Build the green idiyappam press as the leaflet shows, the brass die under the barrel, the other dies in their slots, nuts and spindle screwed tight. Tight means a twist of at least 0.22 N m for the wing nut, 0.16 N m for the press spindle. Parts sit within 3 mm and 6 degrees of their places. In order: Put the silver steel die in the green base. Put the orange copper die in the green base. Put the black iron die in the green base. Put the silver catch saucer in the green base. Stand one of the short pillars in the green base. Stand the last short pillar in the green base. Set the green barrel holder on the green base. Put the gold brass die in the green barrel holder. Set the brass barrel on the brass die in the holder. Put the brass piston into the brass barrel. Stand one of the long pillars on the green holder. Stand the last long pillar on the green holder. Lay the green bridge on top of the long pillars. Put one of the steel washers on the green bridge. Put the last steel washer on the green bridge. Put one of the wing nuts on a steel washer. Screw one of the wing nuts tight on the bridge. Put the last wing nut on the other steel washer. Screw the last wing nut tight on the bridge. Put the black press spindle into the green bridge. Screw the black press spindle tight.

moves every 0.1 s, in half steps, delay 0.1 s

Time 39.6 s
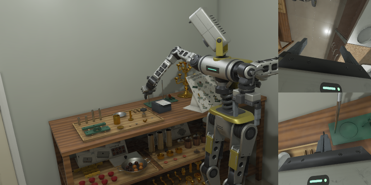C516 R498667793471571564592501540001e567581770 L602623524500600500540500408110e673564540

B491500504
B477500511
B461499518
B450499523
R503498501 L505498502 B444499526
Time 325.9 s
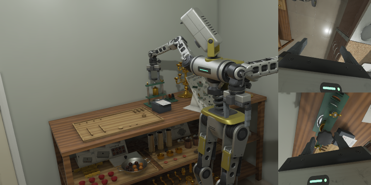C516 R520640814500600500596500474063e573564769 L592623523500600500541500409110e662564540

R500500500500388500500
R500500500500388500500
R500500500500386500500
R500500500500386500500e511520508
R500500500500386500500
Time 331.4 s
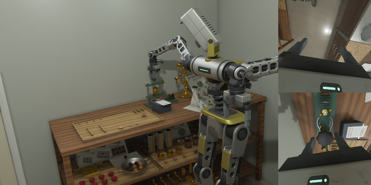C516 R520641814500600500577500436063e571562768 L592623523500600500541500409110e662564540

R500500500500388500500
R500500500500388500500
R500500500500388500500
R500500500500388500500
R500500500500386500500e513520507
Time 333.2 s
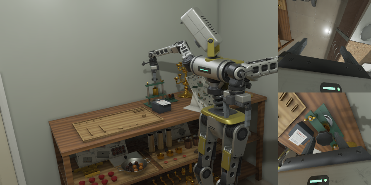C516 R520641814500600500499500600063e576571771 L592623523500600500541500409110e662564540

hold
hold
hold
R501500502500524500500
R501500502500564500500e499496498
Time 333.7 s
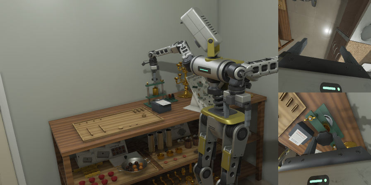C516 R520641814500600500505500600052e576570771 L592623523500600500541500409110e662564540

R501500502500594500500
R500500500500604500500
R500500500500604500500e494488497
R500500500500604500500
R500500500500604500500
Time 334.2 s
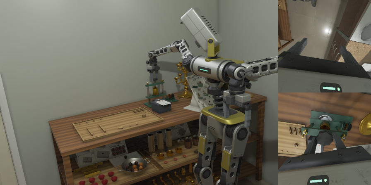C516 R520641814500600500582500557052e575568770 L592623523500600500541500409110e662564540

R500500500500604500500
R500500500500604500500e495486494
R500500500500606500500
R500500500502606499500
R498502501502604499500
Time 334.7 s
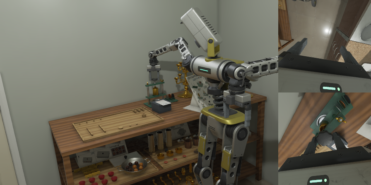C516 R521641814500600500594500465052e572563769 L592623523500600500541500409110e662564540

R497502499500604500500e488490495
R497502499500606500500
R498500501500584500500
R498500501500544500500
hold
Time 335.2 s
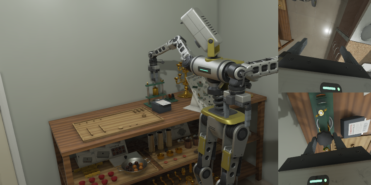C516 R521641814500600500546500411053e569560767 L592623523500600500541500409110e662564540

hold
R498500501500504500513
hold
R500502500500502500500
hold
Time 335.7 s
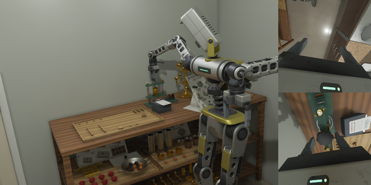C516 R520641814500600500544500410066e569560767 L592623523500600500541500409110e662564540

R501496502
R500474500
R501452497
R508438485
R516438469
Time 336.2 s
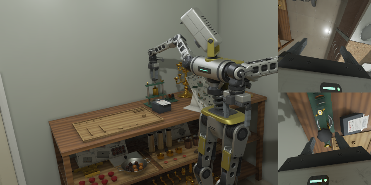C516 R521633813500600500544500410066e571556765 L592623523500600500541500409110e662564540

R526452446e550450474
R534470426
R537478418
R536482421
R529486438
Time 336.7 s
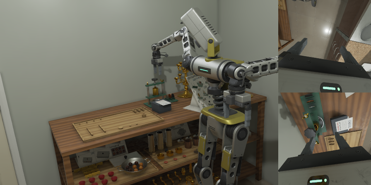C516 R529624795500600501544501410066e584542756 L592623523500600500541500409110e662564540

R519490459e531484482
R510496479
R503500492
hold
hold
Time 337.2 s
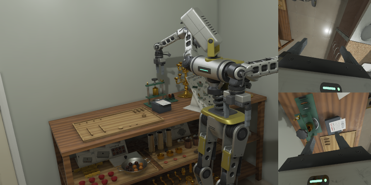C516 R532623789500600500544500410066e588540754 L592623523500600500541500409110e662564540

hold
hold
hold
hold
hold
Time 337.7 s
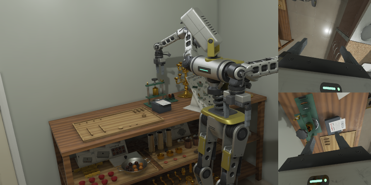C516 R532623789500600500544500410066e588540754 L592623523500600500541500409110e662564540

hold
hold
hold
hold
hold
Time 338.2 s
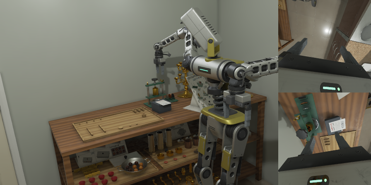C516 R532623789500600500544500410066e588540754 L592623523500600500541500409110e662564540

done
